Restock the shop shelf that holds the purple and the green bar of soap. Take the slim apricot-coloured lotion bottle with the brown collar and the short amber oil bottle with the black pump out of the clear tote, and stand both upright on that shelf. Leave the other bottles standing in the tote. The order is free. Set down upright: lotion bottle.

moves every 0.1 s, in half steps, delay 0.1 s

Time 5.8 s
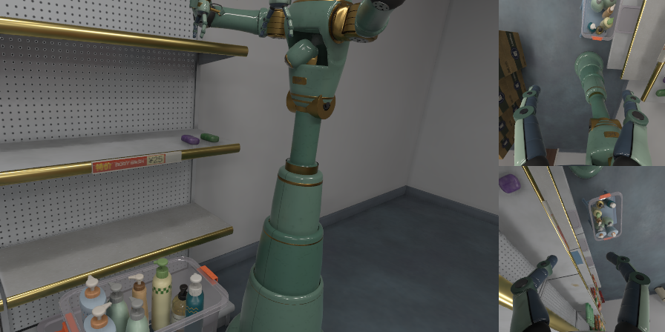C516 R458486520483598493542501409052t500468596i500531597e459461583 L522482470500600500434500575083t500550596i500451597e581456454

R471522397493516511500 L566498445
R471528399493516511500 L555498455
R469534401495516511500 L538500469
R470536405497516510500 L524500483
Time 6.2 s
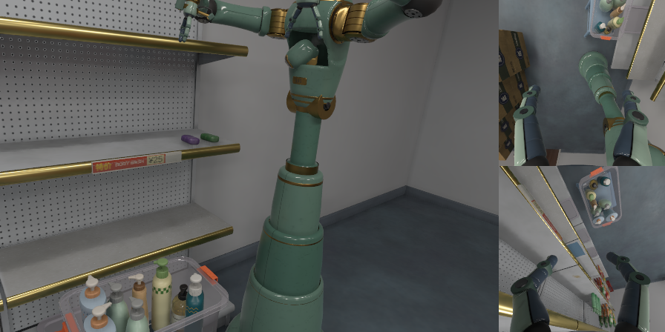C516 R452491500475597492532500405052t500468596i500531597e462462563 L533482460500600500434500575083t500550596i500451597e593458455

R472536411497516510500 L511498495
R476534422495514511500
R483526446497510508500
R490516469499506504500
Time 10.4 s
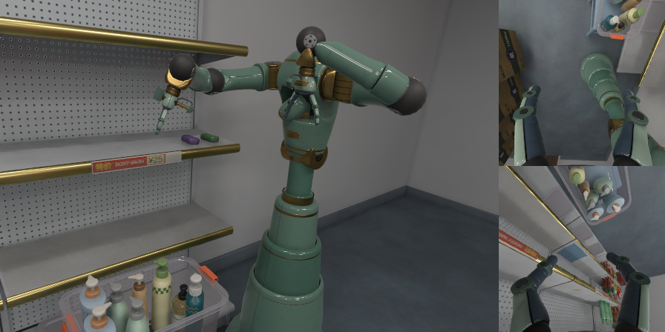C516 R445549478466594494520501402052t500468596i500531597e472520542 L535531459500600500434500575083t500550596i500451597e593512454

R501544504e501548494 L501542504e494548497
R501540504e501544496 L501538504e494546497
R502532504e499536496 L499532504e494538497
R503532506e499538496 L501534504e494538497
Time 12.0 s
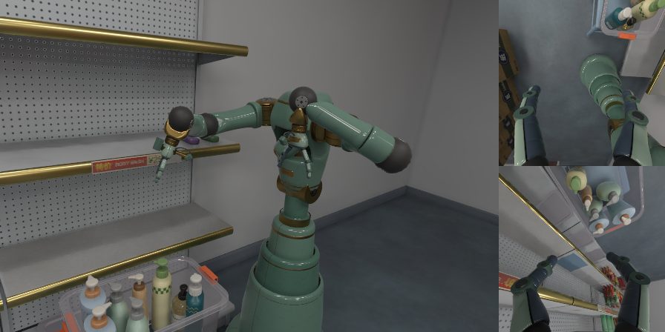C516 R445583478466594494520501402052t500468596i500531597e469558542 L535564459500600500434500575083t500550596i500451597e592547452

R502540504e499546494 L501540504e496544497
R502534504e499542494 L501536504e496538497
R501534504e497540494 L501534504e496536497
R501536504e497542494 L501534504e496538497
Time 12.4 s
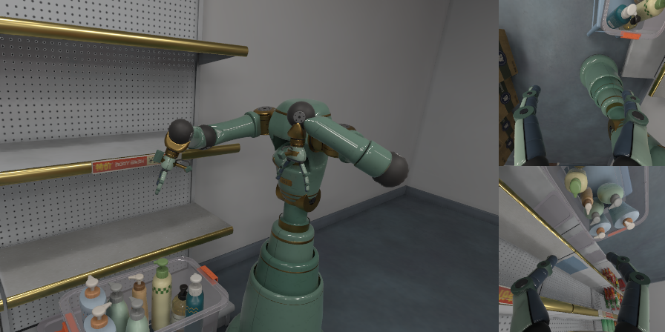C516 R445591478466594494520501402052t500468596i500531597e468567542 L535573459500600500434500575083t500550596i500451597e591556451

R501536504e497542494 L501536504e496538497
R501532504e497540494 L501532504e496538497
R501526504e497538492 L500526502e493536495
R502518502e497534492 L500520502e493530495
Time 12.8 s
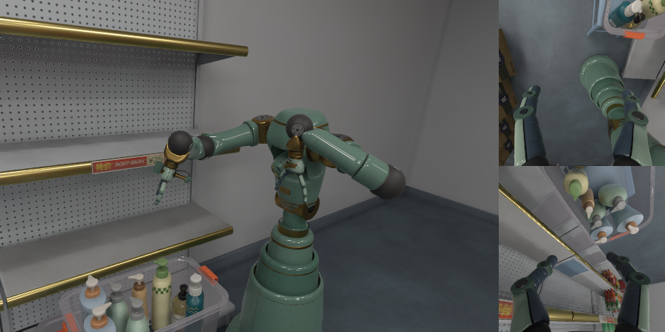C516 R445598478466594494520501402052t500468596i500531597e467577541 L535580459500600500434500575083t500550596i500451597e591564450

R502512504e499522494 L501514504e495520495
R501506504e503512496 Le496510499
hold
hold
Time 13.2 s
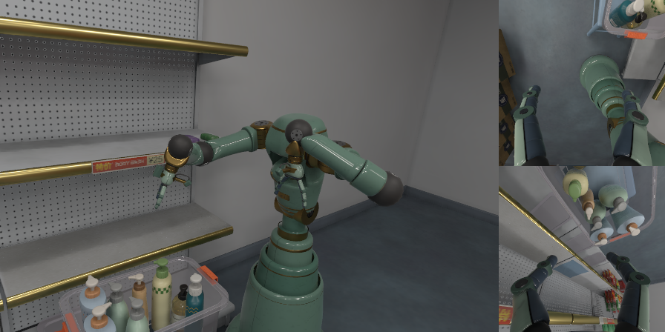C516 R445600478466594494520500402052t500468596i500531597e467580541 L535582459500600500434500575083t500550596i500451597e591566450

hold
R501502504 L500502502
R501512504e501516496 L500512502e498514498
R500526502e501534492 L500524502e496528497
R500538502e501550492 L500536502e495542495
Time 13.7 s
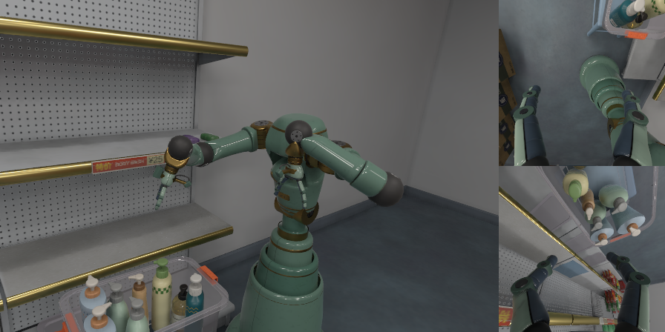C516 R445603478466594494520500402052t500468596i500531597e467584540 L535585459500600500434500575083t500550596i500451597e591569450

R500546502e499556494 L500546502e498546496
R501556504e499560496 L501556504500500500500e499550496
R501548504e499552494 L501546504e498544496
R501536504e497542494 L500536502e495538495
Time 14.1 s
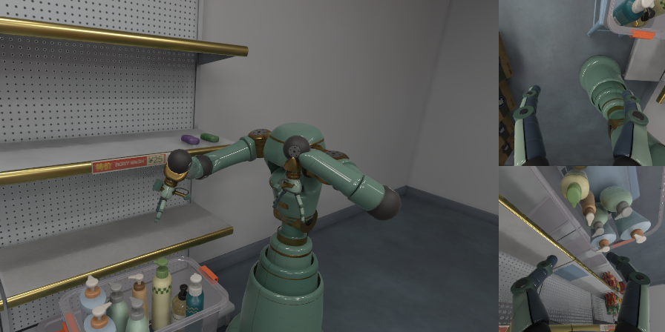C516 R445613478466594494520501402052t500468596i500531597e466596540 L535595459500600500434500575083t500550596i500451597e591579449

R501536504e497542494 L500536502e495538495
R500536502e497542494 L501536504e495538495
R500534502e497542492 L501534504e493538495
R501536504e497544492 L500534502e493538495
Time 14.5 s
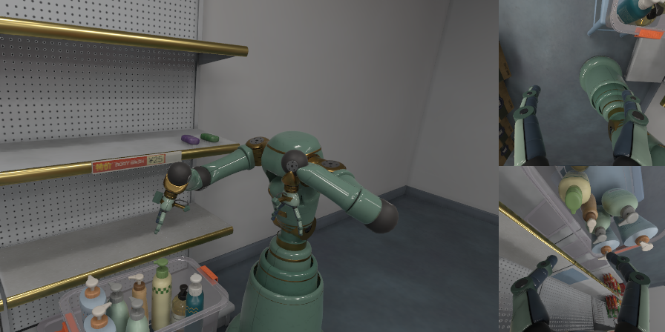C516 R445621478466594494520500402052t500468596i500531597e465606539 L535603459500600500434500575083t500550596i500451597e591587448

R501534504e497542494 L500534502e493538495
R501534504e497540494 L501534504e495536495
R500532502e495538493 L501532504e495534495
R502534502e495544493 L500534502e495538495
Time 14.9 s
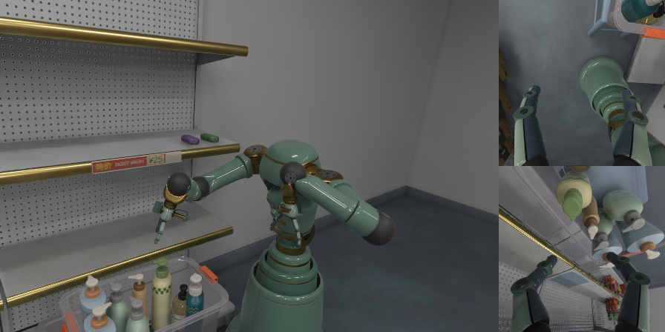C516 R445629478466594494520500402052t500468596i500531597e464615539 L535610459500600500434500575083t500550596i500451597e591595448

R502536504e495546493 L500536502e493542495
R501534504e492540497 L501534504e495542495
R501524504e488530498 L501526504e493536495
Re489518495 L502514504e493526495
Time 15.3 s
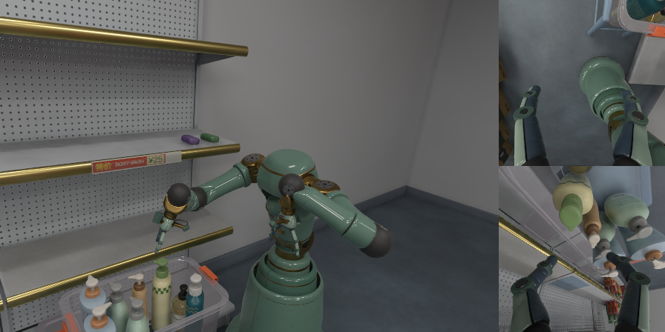C516 R445637478466594494520500402052t500468596i500531597e462624538 L535618459500600500434500575083t500550596i500451597e590603447

L502502504
hold
hold
hold
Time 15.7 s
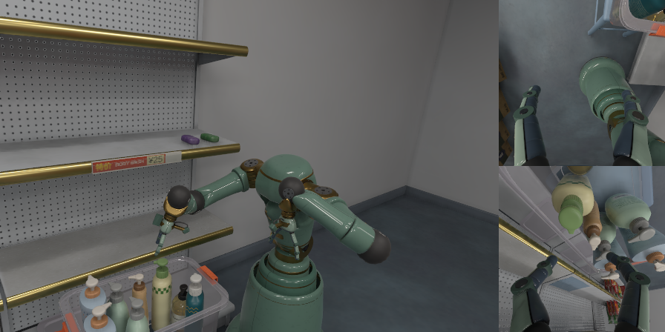C516 R445637478466594494520500402052t500468596i500531597e462625538 L535619459500600500434500575083t500550596i500451597e590604446

hold
E516500
hold
hold
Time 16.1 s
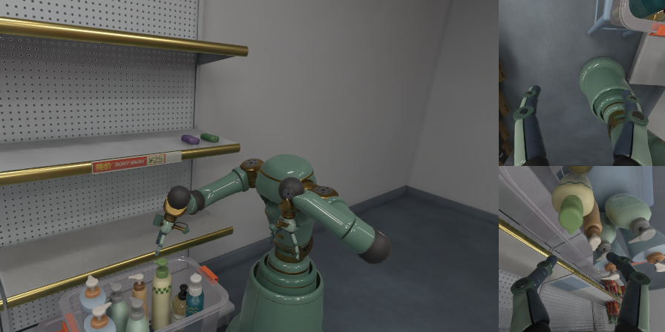C516 R445637478466594494520500402052t500468596i500531597e462625538 L535619459500600500434500575083t500550596i500451597e590604446

hold
hold
hold
R491504493e500488496
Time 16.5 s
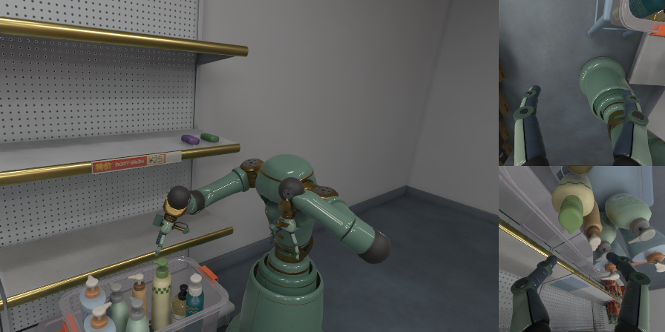C516 R445637478466594494520500402052t500468596i500531597e462625538 L535619459500600500434500575083t500550596i500451597e590604446

R483512481e499478492
R472524470
R467540462
R472558472498502500500
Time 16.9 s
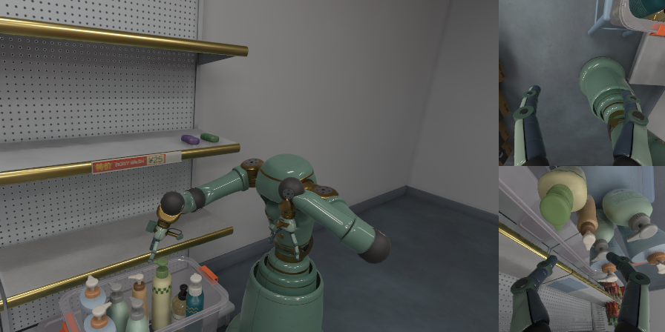C516 R438645471466594494519500402052t500468596i500531597e463621534 L535619459500600500434500575083t500550596i500451597e590604446

R479570487
R484570497
R490564501
R492548503
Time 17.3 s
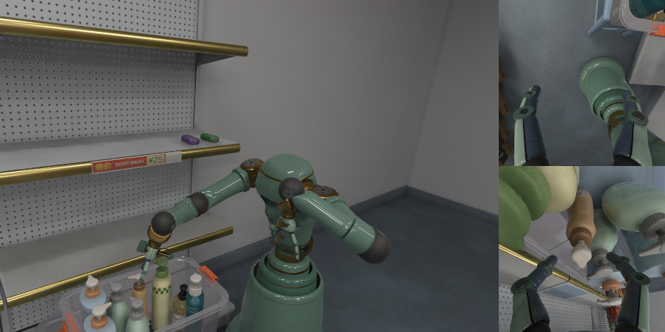C516 R435658469466594493519500402052t500468596i500531597e466626533 L535619459500600500434500575083t500550596i500451597e590604446

R494534502
R496524502
R498520502
R500512502
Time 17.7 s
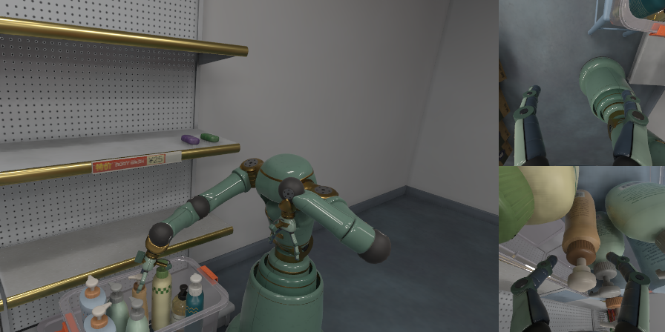C516 R434665469466594493519500402052t500468596i500531597e467628533 L535619459500600500434500575083t500550596i500451597e590604446

hold
hold
Rt500505500i500495500
hold
Ri500495500
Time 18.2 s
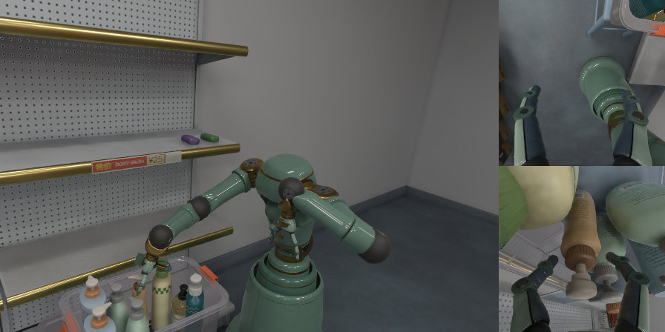C516 R434665469466594493519500402046t500471596i500528597e467628533 L535619459500600500434500575083t500550596i500451597e590604446

Rt500503500i500495500
Rt500505500i500495500
Ri500495500
Rt500505500i500495500
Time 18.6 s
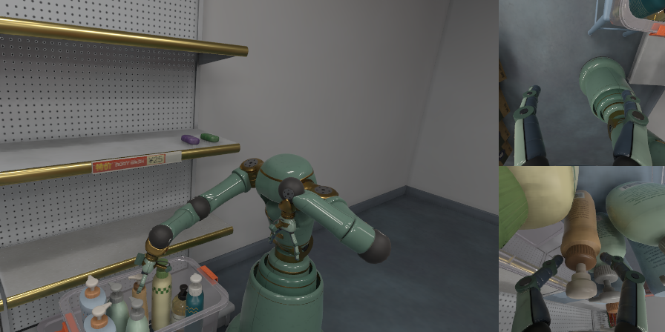C516 R434665469466594493519500402036t500476596i500523597e467628533 L535619459500600500434500575083t500550596i500451597e590604446

Rt500505500i500495500
Ri500495500
Rt500500501i500495500
Rt500501500i500499500
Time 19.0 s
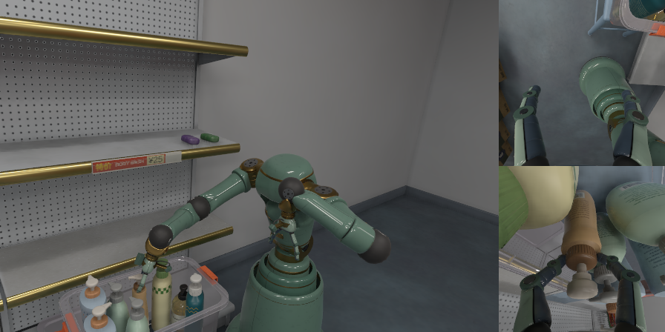C516 R434665469466594493519500402029t500479597i500518597e467628533 L535619459500600500434500575083t500550596i500451597e590604446

Rt500507498i500491497
Rt500514496i500483494
Rt500517494i500477490
Ri500478491
R500494504t500517494i500477490
